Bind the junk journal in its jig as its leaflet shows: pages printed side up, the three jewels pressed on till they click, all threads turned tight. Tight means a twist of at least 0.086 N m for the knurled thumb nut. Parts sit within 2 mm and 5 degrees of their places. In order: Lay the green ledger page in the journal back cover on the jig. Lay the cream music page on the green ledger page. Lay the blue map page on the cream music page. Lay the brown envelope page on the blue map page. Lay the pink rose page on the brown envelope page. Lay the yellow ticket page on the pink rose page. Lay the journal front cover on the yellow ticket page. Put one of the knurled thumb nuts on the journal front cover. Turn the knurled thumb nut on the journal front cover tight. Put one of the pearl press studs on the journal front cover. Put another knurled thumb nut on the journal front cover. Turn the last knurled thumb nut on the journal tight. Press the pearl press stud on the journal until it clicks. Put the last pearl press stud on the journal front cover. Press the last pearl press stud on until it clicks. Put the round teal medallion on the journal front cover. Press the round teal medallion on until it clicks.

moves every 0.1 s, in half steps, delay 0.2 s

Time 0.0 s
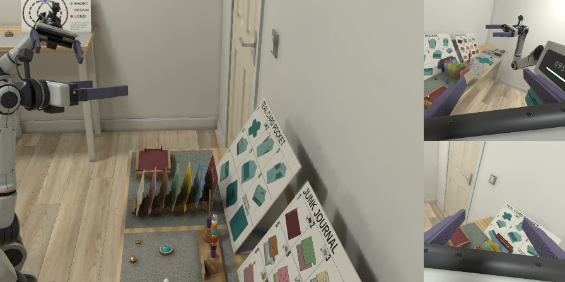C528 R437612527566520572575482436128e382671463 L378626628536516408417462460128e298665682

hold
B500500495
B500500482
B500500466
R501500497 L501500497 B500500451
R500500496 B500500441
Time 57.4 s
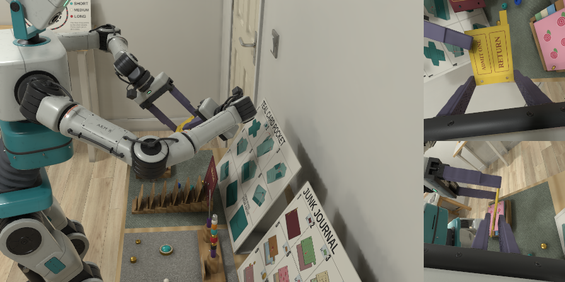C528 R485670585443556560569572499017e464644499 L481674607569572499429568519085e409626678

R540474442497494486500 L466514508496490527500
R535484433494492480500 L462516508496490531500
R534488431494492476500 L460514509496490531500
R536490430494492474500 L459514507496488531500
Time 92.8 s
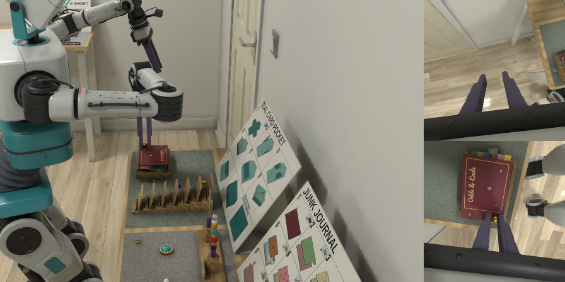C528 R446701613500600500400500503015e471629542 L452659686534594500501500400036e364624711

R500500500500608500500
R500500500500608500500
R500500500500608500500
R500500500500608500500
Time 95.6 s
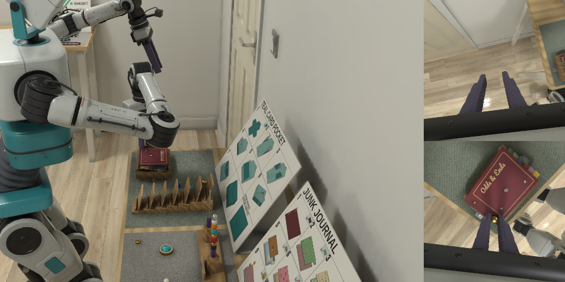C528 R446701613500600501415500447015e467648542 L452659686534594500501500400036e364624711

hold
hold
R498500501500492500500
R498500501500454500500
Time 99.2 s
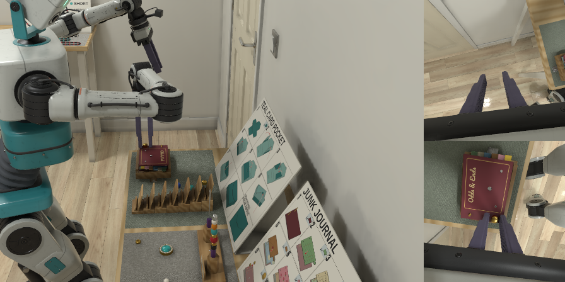C528 R446701613500600500401500488023e471629542 L452659686534594500501500400036e364624711

R500500500
hold
hold
hold
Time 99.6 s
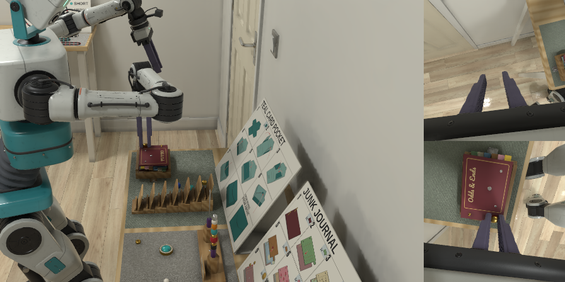C528 R446701613500600500401500488014e471629542 L452659686534594500501500400036e364624711

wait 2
R500500500500546500500
R500500500500592500500
R500500500500608500500
R500500500500608500500
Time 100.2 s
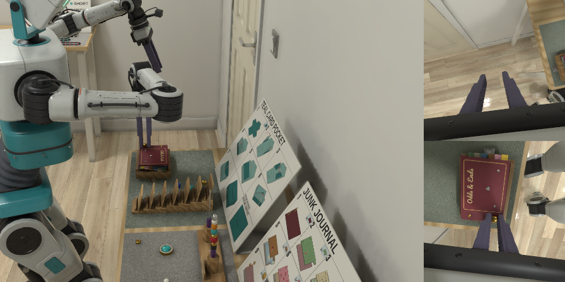C528 R446701613500600500401500513014e471629542 L452659686534594500501500400036e364624711

R500500500500608500500
R500500500500608500500
R500500500500608500500
R500500500500608500500
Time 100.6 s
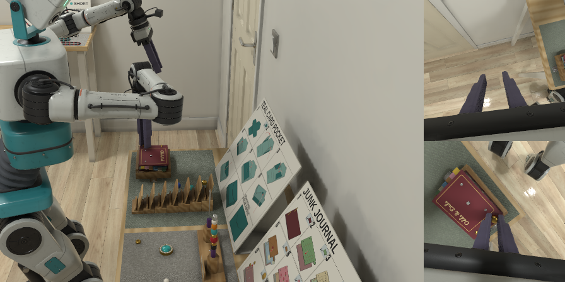C528 R446701613500600500443500582014e471631542 L452659686534594500501500400036e364624711

R500500500500608500500
R500500500500610500500
R500500500500610500500
R500500500500608500500
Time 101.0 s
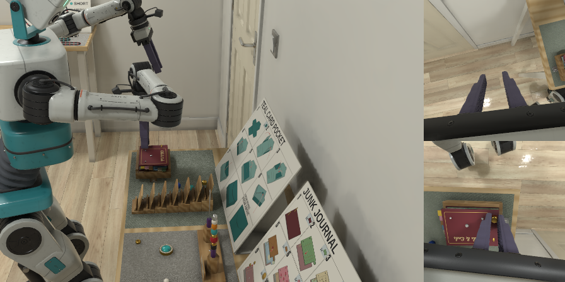C528 R446701613500600500522500597014e471633542 L452659686534594500501500400036e364624711

R500500500500608500500
R500502500500608500500e500502500
R501502502500608500500
R501500502500608500500
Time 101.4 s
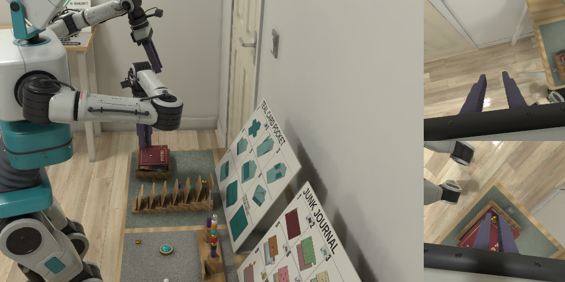C528 R446701613500600500587500549014e470635542 L452659686534594500501500400036e364624711

R500502500500608500500
R500502500500610500500
R500502500500610500500
R502502499500608500500
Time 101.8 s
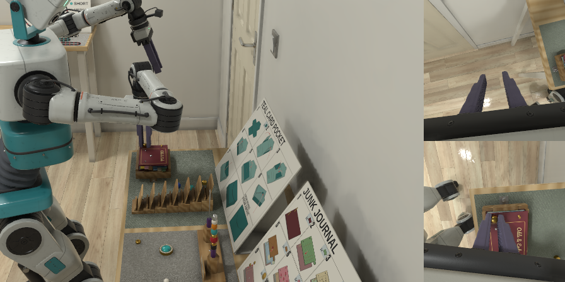C528 R446701613500600500595500468014e470637542 L452659686534594500501500400036e364624711

R502502499500608500500
R502502499500608500500
R502502499500608500500
R502502499499608498500
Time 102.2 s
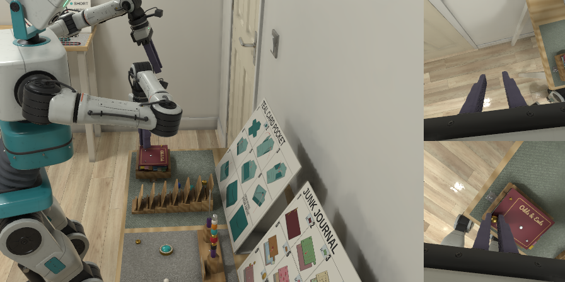C528 R446701613500600500540500408014e469640542 L452659686534594500501500400036e364624711

R502502499499608498500
R502502499500608500500
R502502499500610500500
R502502499498602501510
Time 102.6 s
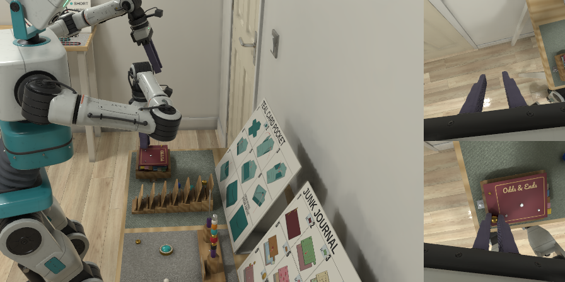C528 R446701613500600500459500409014e468644542 L452659686534594500501500400036e364624711

R502502499498562501508
hold
R502502499499502498500
R500500500500500500500
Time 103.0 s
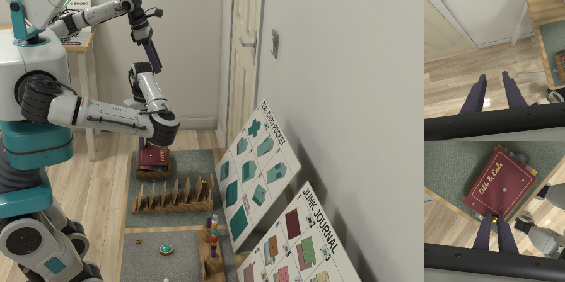C528 R446701613500600500415500447015e468646542 L452659686534594500501500400036e364624711

hold
R498500501500492500500
R500500500500456500500
R500500500500418500500
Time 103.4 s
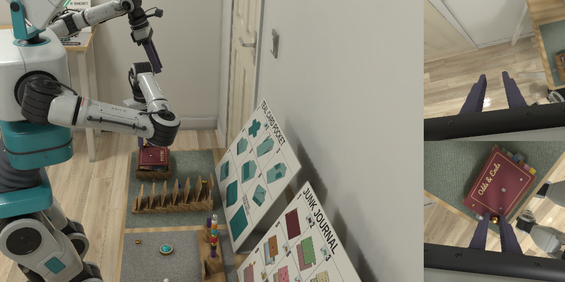C528 R446701613500600500415500447022e468646542 L452659686534594500501500400036e364624711

R500500500500402500500
R500500500500400500500
R500500500500400500500
R500498500500400500500
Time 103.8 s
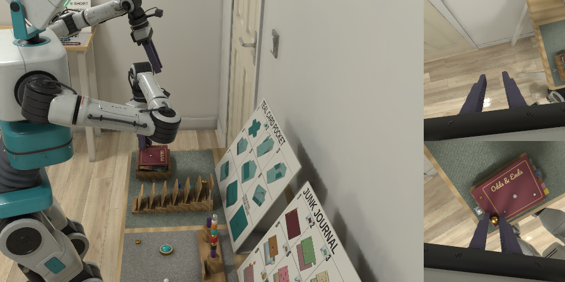C528 R446701613500600500461500408022e469643542 L452659686534594500501500400036e364624711

R500500500501400502500
R500500500501400502500
R500500500500398500500
R500500500502398499500
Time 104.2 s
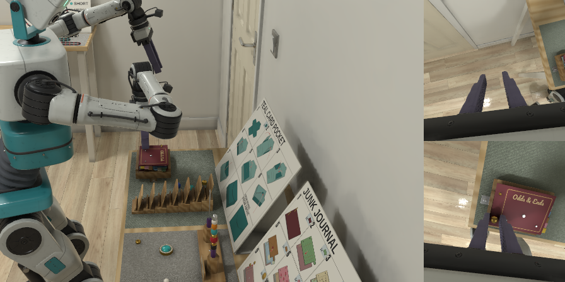C528 R446701613500600500545500411022e469640542 L452659686534594500501500400036e364624711

R500498500500400500500
R500500500500400500500
R499500503501400502500
R500500500501400502500
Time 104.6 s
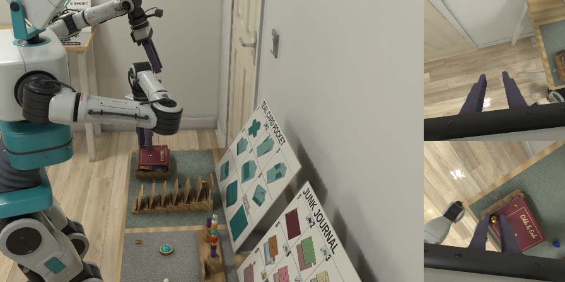C528 R446701613500600500595500468022e470637542 L452659686534594500501500400036e364624711

R500500500500398500500
R500500500500398500500
R500498500500400500500
R500498500500400500500
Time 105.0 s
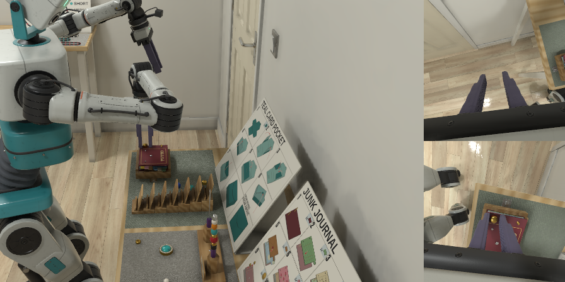C528 R446701613500600500594500535022e470635542 L452659686534594500501500400036e364624711

R500500500500400500500
R500502500500400500500
R500500500500400500500
R500498500500406500500
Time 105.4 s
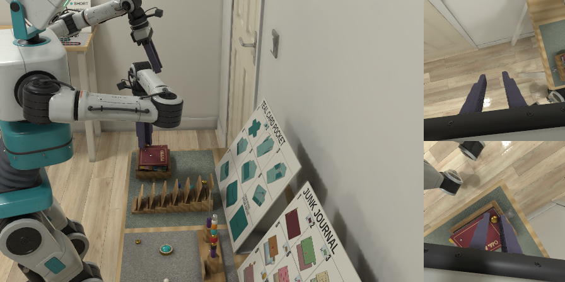C528 R446701613500600500543500590022e471633542 L452659686534594500501500400036e364624711

R500500500500442500500
R500500500500480500500
R500500500
R500500500500500500478
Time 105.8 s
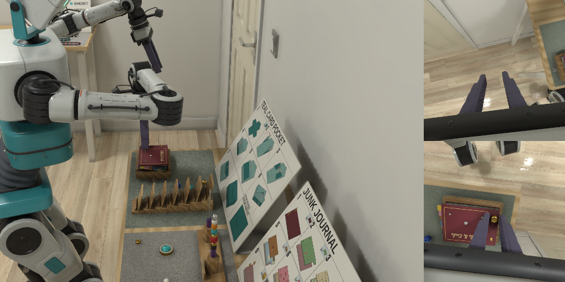C528 R446701613500600500489500599022e471631542 L452659686534594500501500400036e364624711

hold
hold
hold
hold
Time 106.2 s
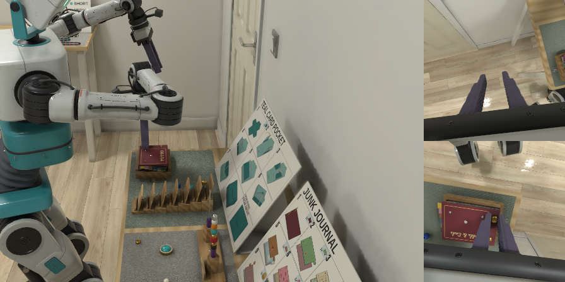C528 R446701613500600500488500599015e471631542 L452659686534594500501500400036e364624711

hold
R500500500500544500500
R500500500500588500500
R500500500500600500500
R500500500500600500500
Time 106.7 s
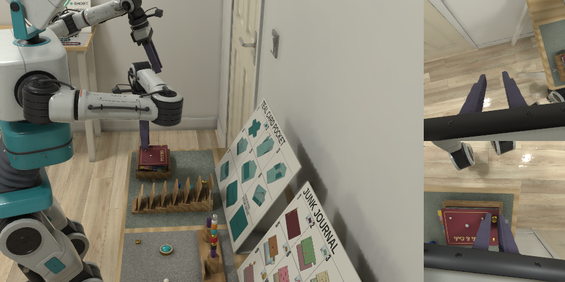C528 R446701613500600500522500598015e471632542 L452659686534594500501500400036e364624711

R500500500500600500500
R500500500500600500500
R500500500500600500500
R500500500500600500500
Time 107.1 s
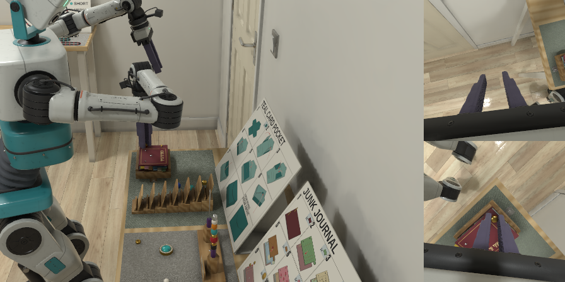C528 R446701613500600500583500555015e470634542 L452659686534594500501500400036e364624711

R500500500500602500500
R501500502500602500500
R501500502500600500500
R501500502500600500500
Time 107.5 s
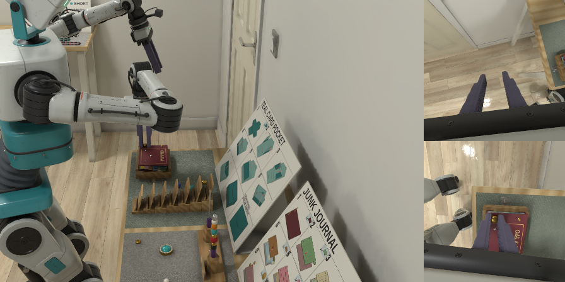C528 R446701613500600500596500471015e470637542 L452659686534594500501500400036e364624711

R501500502500600500500
R503500501500602500500
R502500499502602499500
R502500499499600498500
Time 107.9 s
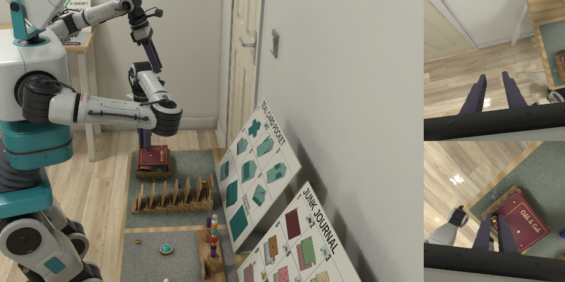C528 R446701613499600500548500412015e469639542 L452659686534594500501500400036e364624711

R500500500499600498500
R500500500500602500500
R500500500500602500500
R500500500500596500500
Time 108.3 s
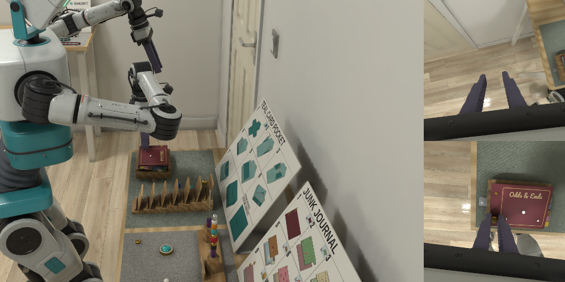C528 R446701613500600500483500401014e469643542 L452659686534594500501500400036e364624711

R498500501500560500500
hold
hold
hold
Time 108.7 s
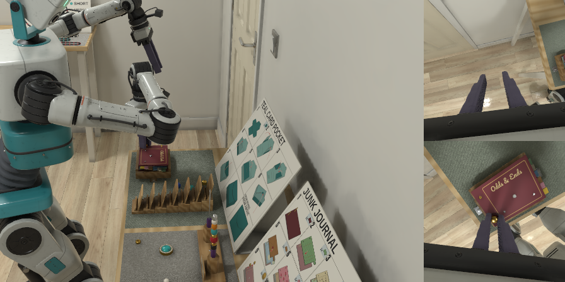C528 R446701613500600500442500419015e468645542 L452659686534594500501500400036e364624711

R500500500500546500500
R500500500500582500500
R500500500500558500500
R500500500500520500500
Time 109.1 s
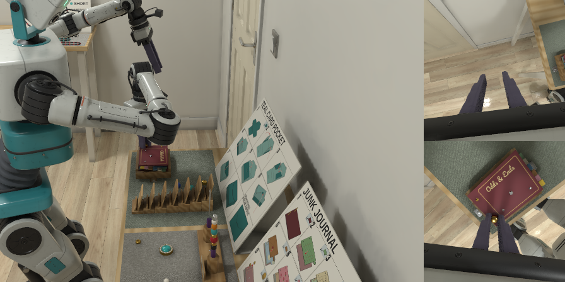C528 R446701613500600500420500440015e468646542 L452659686534594500501500400036e364624711

hold
hold
R500500500500500500510
hold
hold
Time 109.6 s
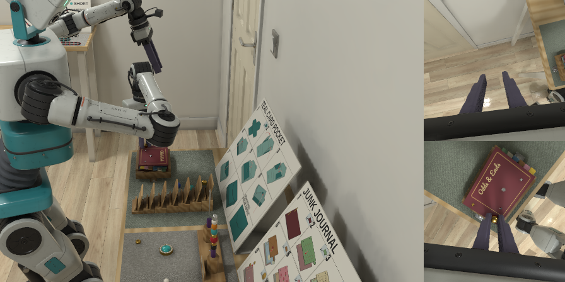C528 R446701613500600500415500448015e467647542 L452659686534594500501500400036e364624711

hold
R503486496500498500500
R508456489
R524438472505488493510e521444467
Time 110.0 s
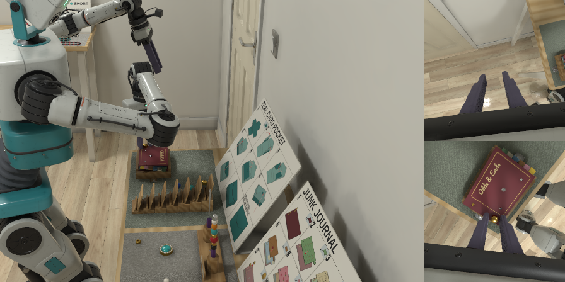C528 R446699613500600500415500447025e468646542 L452659686534594500501500400036e364624711

R544436446511472481500e527430426
R558442425512460476500
R567450416513454473500
R570454413507452474500
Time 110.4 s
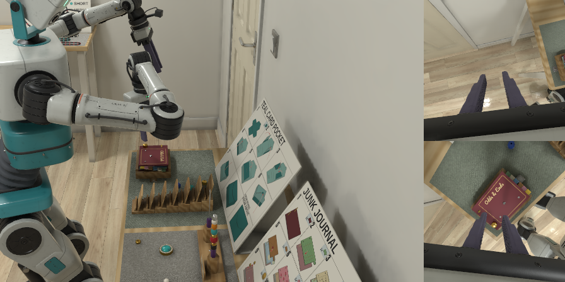C528 R454686602512599508427514433035e472634527 L452659686534594500501500400036e364624711

R567454412499452476500
R568456409492452479500
R566458406485452483500
R565458404479454486500
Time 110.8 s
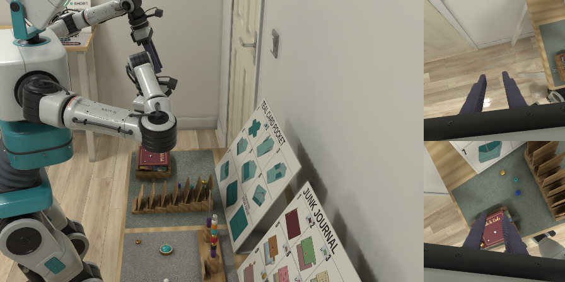C528 R470676582525595517461526412035e467628499 L452659686534594500501500400036e364624711

R564456405478456487500
R565456406478458487500
R565458406478460487500
R556464415479464490500
